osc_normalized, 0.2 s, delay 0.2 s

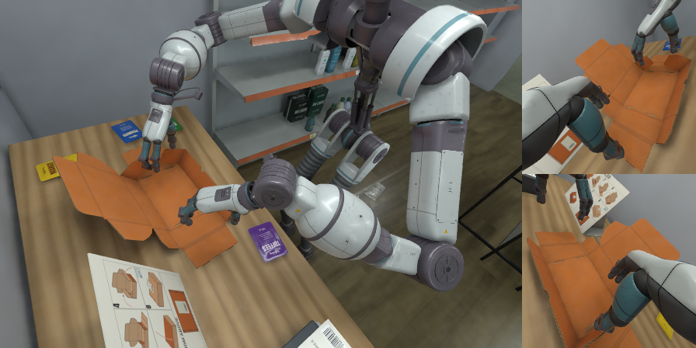R 641 -175 903, -1 0 -100, 76 65 -1, 94, tips 21 1 153, 30 115 155, 5 116 155. L 614 128 924, 1 -14 -99, -86 51 -8, 99, tips 21 2 153, 30 -118 154, 6 -117 155. Base. Camera 804 499 1562, -45 -51 -73, -83 54 14

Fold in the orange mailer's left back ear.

[0.012, 0.062, -0.048, -0.001, -0.002, -0.229, -0.58, 0.000, 0.000, 0.000, 0.000, 0.000, 0.000, 0.000, 0.000, 0.000, 0.002, 0.002, -0.003, 0.000, 0.000, 0.000, -0.66, 0.000, 0.000, 0.000, 0.000, 0.000, 0.000, 0.000, 0.000, 0.000, 0.000, 0.000, 0.000]
